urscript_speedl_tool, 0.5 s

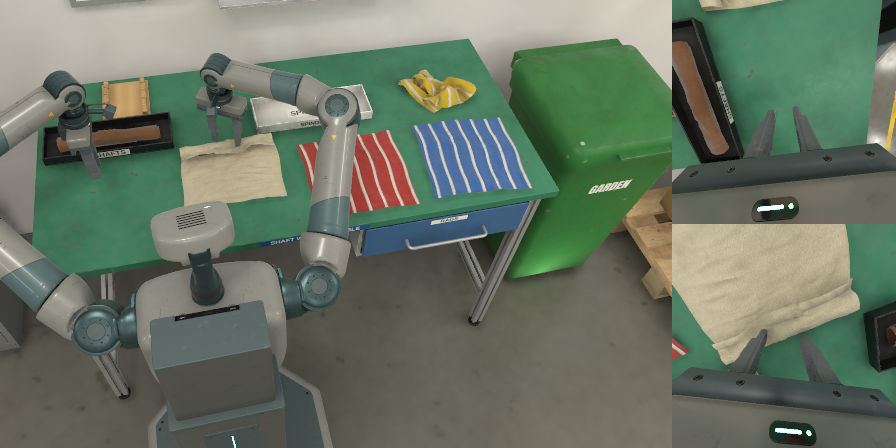R -255 1298 1285, -1 100 7, -96 -3 29, 60. L -561 1215 1078, 0 100 0, 24 0 -97, 32. Base. Camera 2195, 4 80 60, 100 -5 0

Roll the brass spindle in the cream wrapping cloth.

speedl(in_tool([-0.024, 0.015, 0.000, 0.00, 0.00, 0.00]), a=5) # right
rq_move(135) # right
speedl(in_tool([-0.001, 0.000, 0.000, 0.00, 0.00, 0.00]), a=5) # left
rq_move(191) # left
set_base([0.000, 0.000, 0.000])
